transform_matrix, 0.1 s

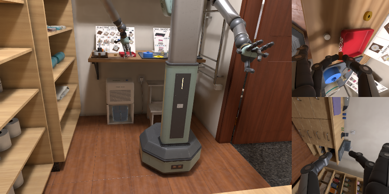R -695 -149 1045, -92 25 -30, -32 -6 95, 44, tips 0 -31 145, 23 102 129, 0 30 147, -23 102 129. L 419 376 941, 50 -21 -84, 86 15 48, 7, tips 0 14 145, 23 -86 141, 0 -11 146, -23 -87 140. Base. Camera -1508 470 1220, 92 -14 -37, -14 -99 4
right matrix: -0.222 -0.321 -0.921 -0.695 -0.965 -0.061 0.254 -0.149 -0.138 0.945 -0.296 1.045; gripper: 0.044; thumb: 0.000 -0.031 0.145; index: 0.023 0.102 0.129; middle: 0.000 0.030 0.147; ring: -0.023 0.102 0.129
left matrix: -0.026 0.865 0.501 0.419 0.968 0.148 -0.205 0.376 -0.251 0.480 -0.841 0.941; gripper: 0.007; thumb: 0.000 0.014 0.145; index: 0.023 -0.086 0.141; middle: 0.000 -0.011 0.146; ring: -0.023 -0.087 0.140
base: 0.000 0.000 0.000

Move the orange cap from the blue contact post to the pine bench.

right matrix: -0.222 -0.322 -0.920 -0.695 -0.965 -0.061 0.254 -0.149 -0.138 0.945 -0.297 1.045; thumb: 0.000 -0.032 0.145; index: 0.023 0.102 0.130; middle: 0.000 0.030 0.146; ring: -0.023 0.102 0.130
left matrix: -0.253 0.850 0.461 0.415 0.788 0.458 -0.412 0.335 -0.562 0.259 -0.786 0.930; gripper: 0.000; thumb: 0.000 0.008 0.143; index: 0.023 -0.084 0.142; middle: 0.000 -0.004 0.143; ring: -0.023 -0.083 0.143
